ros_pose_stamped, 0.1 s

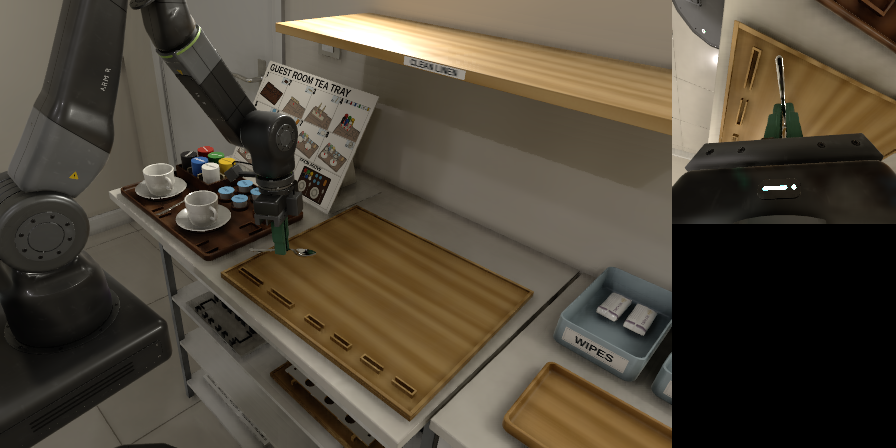R 423 -125 923, -1 -10 -99, 91 42 -5, 5. Base. Camera -119 -700 1459, 66 54 -52, 65 -76 4
pose: {position: {x: 0.4234, y: -0.1251, z: 0.9231}, orientation: {x: 0.537, y: 0.842, z: -0.044, w: 0.024}}
gripper: {position: 0.0052}
base: {forward: 0.0000, left: 0.0000, turn_left: 0.000}

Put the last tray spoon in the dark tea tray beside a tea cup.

pose: {position: {x: 0.4227, y: -0.0971, z: 0.9215}, orientation: {x: 0.467, y: 0.883, z: -0.037, w: 0.015}}
gripper: {position: 0.0002}
base: {forward: 0.0000, left: 0.0002, turn_left: 0.000}
